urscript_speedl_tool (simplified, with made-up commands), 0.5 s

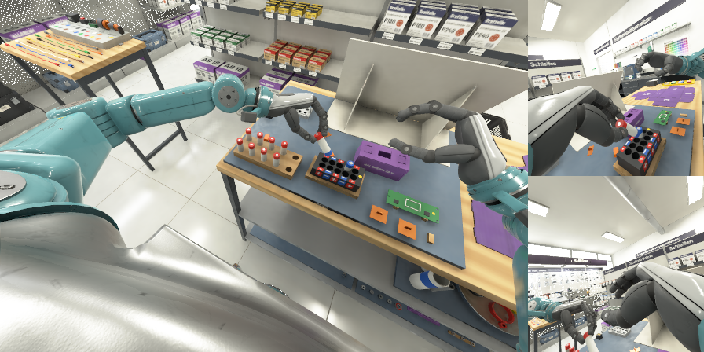R 248 227 258, -83 26 50, 28 -58 76, 34, tips 15 22 124, 24 72 126, 7 71 125. L 127 312 339, 60 73 -32, -78 44 -45, 10, tips 16 -34 124, 24 -60 125, 6 -57 125. Base. Camera 477, 0 82 57, 100 0 0

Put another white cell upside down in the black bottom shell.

right: speedl(in_tool([-0.039, -0.048, -0.001, -0.22, 0.40, -0.09]), a=5)
right: rq_move(164)
right: set_thumb([0.000, 0.000, 0.000])
right: set_index([0.000, 0.000, 0.000])
right: set_middle([0.000, 0.000, 0.000])
left: speedl(in_tool([0.059, -0.026, -0.001, 0.44, 0.52, 0.00]), a=5)
left: rq_move(255)
left: set_thumb([-0.003, 0.000, -0.001])
left: set_index([0.000, 0.000, 0.000])
left: set_middle([0.000, 0.000, 0.000])
set_base([0.000, 0.000, 0.000])
